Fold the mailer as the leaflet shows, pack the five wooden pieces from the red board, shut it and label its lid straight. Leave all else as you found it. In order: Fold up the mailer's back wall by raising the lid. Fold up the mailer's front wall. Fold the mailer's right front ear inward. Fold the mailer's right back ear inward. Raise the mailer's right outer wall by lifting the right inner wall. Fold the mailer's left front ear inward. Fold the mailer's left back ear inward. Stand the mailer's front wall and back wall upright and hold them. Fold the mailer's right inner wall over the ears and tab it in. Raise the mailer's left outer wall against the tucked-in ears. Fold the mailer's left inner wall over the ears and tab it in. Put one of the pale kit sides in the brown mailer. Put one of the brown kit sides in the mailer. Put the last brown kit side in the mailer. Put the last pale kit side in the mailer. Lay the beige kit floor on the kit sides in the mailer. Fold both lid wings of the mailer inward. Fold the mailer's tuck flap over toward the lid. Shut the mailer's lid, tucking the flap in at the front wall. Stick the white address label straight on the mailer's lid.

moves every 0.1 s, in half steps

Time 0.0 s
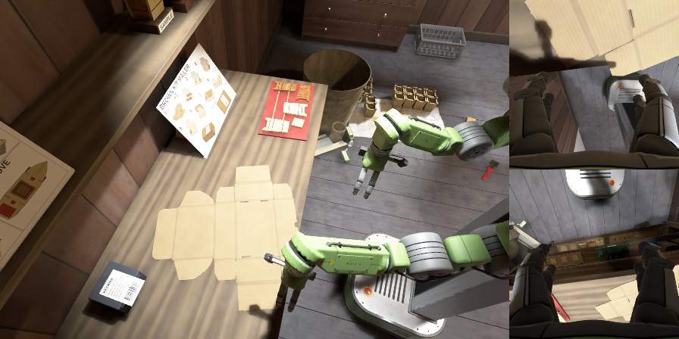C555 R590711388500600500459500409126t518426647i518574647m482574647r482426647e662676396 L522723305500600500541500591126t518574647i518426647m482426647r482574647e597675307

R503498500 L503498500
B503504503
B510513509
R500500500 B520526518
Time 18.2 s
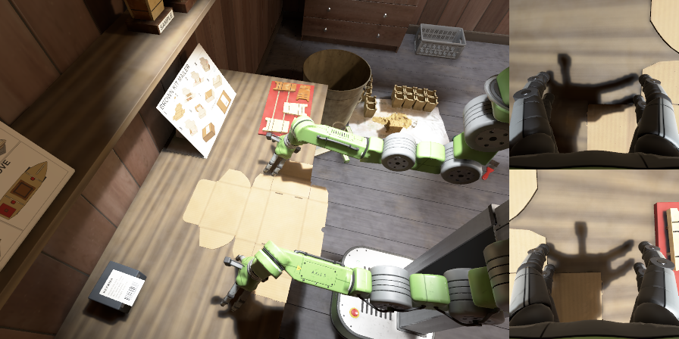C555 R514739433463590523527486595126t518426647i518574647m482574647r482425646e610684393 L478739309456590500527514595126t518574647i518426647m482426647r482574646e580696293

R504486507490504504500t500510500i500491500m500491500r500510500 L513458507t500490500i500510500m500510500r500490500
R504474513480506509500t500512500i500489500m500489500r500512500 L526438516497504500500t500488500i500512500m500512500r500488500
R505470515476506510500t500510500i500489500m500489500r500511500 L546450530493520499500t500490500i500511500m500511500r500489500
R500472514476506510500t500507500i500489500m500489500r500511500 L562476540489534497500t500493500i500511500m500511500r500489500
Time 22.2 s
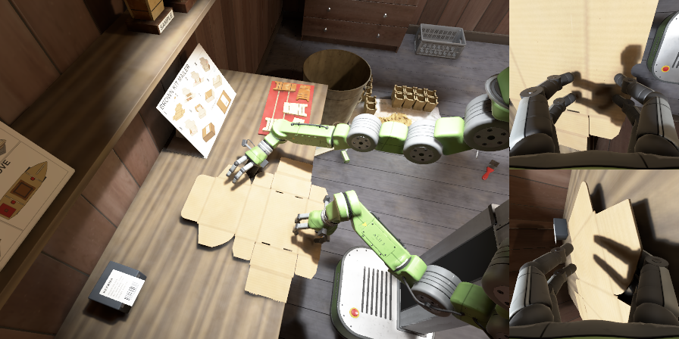C555 R475735404429544445525589539060t518462647i518538647m482537647r482462647e585678409 L540741351467594509591534474057t518536647i518463647m482463647r482538647e613701292

L496470501505500515500t500494500i500505500m500505500r500495500
L492472503503500514500t500494500i500505500m500505500r500495500
Rm500504500 L486476506503500514500t500494500i500505500m500505500r500495500
L482482507503500514500t500494500i500505500m500505500r500495500
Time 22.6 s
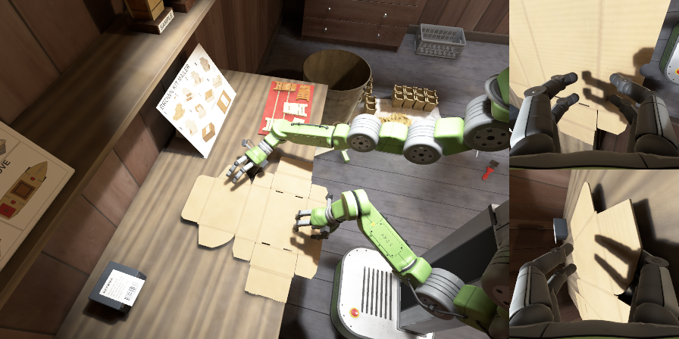C555 R475735404429544445525589539060t518462647i518538647m482537647r482462647e585678409 L537735352458590512586544475045t518529647i518469647m482469647r482532647e614702291

L480490509505500515500t500494500i500505500m500505500r500495500
L478496509505500515500t500494500i500505500m500505500r500495500
L476498510505500515500t500494500i500505500m500505500r500495500
Rm500505500 L476500510506500514500t500494500i500505500m500505500r500495500
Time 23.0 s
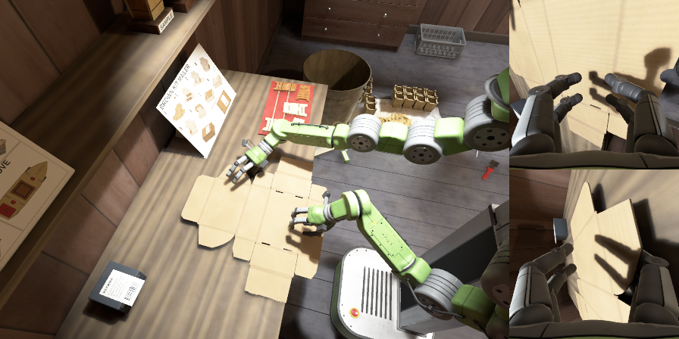C555 R475735404429544445525589539060t518462647i518538647m482537647r482462647e585678409 L532734354448584514581554477031t518522647i518474647m482474647r482527647e615704291

L476502510504500513500t500494500i500505500m500505500r500495500
Ri500499499m500505499 L478504509503500514500t500494500i500506500m500506500r500495500
L479508510505500515500t500494500i500505500m500505500r500495500
Rm500506500 L480512509505500515500t500494500i500506500m500506500r500495500
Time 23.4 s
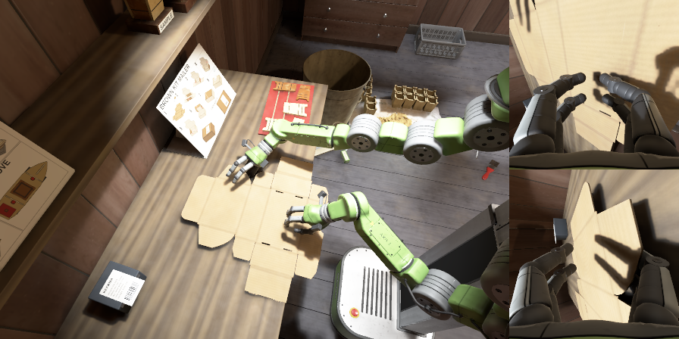C555 R475735404429544445525589539060t518462647i518538646m482536646r482462647e585678409 L526735357440578517575562479018t518514647i518481647m482481647r482521647e614706291

Rm500506500 L485518505505500515500i500506500m500506500r500495500
L490522504503500514500i500506500m500506500r500495500
Rm500506500 L496520501503500511500i500506500m500506500r500495500
Ri500500501 L500514500503500508500r500495500
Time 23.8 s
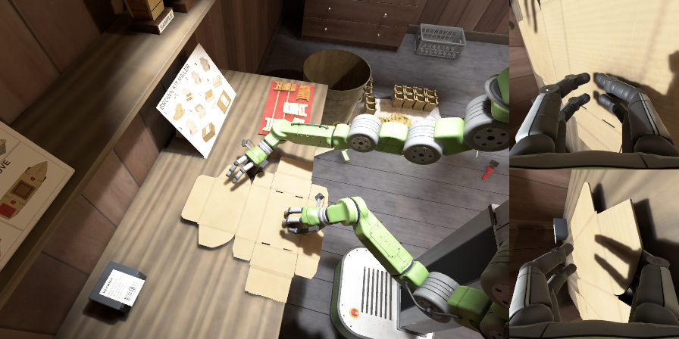C555 R475735404429544445525589539059t518462647i518538646m482537646r482462647e585678409 L523739358433572519569570481007t518510647i518487647m482487647r482515647e616708289

Rm500507500 L501514499503502508500t500499499i500502499m500502499r500498499
Ri500500501 L503512500t500500499i500501500m500501500r500496500
L503516497501500504500i500501500m500501500
L501522499
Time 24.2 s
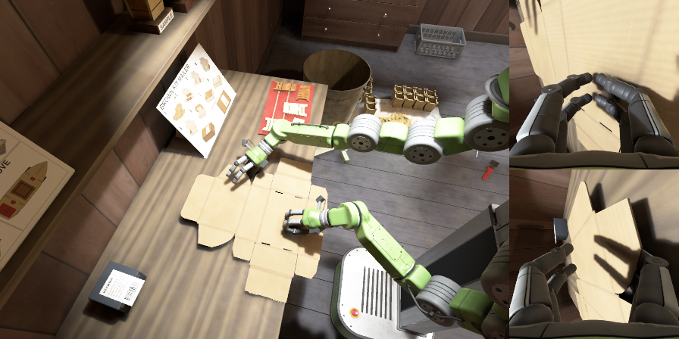C555 R475735404429544445525589539060t518462647i518538647m482538646r482462647e585678409 L524741358430568520566573481004t518510646i518489647m482489647r482507645e618709288

L500526500t500500501
R501498499501498501500 L499530499t500501501r500506502
R506490497503490511500m500506501 L499528499r500509504
R508480494503482523500m500504501 Lt500504502r500512505
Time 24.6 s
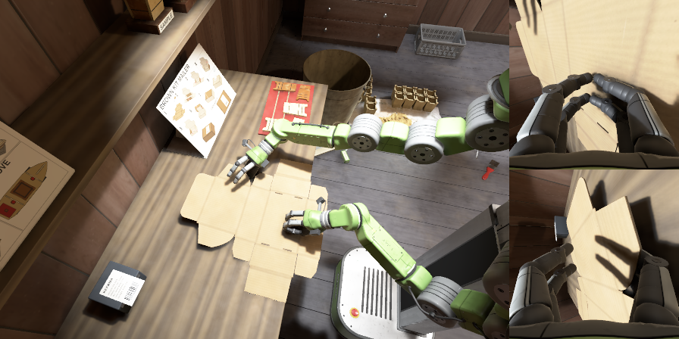C555 R476734403429542443520589541060t518462647i518538647m482542647r482462647e585679409 L524743358429568520565574482000t518506645i518490647m482488648r482500643e618710287

R511472491506478528500 Lt500506503r500515506
R513468490508478530500m500497500 Lt500507503r500517506
R515470493510478527500m500495500 Lt500508503r500519506
R517472491515478525500i500497499m500494499 Lt501509503r500521506
